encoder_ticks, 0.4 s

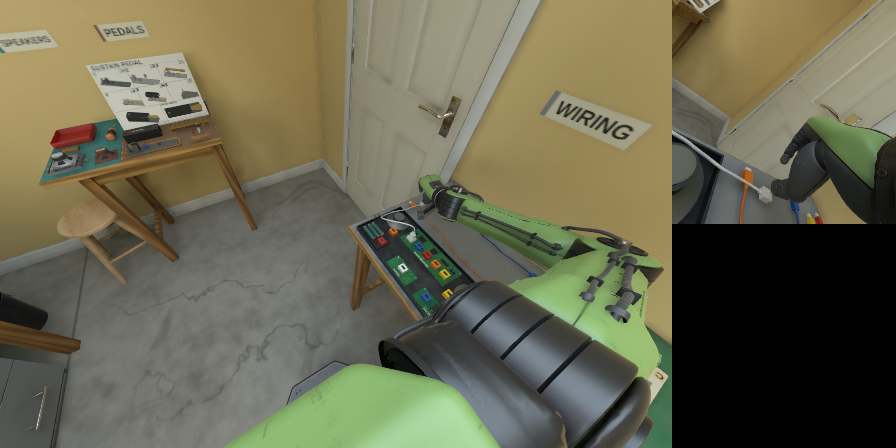R joints -20 70 93 -31 67, 476 -589 63, 30 -36 -88, 88 -27 40, 14, tips 15 26 124, 16 67 125, 6 43 74, -10 40 66. Torso joints 680. Base. Head -29 52. Camera 116 -37 627, 55 -30 -78, -48 -88 0
1816,2842,3103,1691,2807,14,15,26,124,16,67,125,6,43,74,-10,40,66,680,0,0,2048,1722,2634

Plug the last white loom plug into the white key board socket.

1938,2725,3119,1504,2592,13,15,27,124,16,67,126,6,43,73,-10,40,65,680,0,0,2048,1723,2634
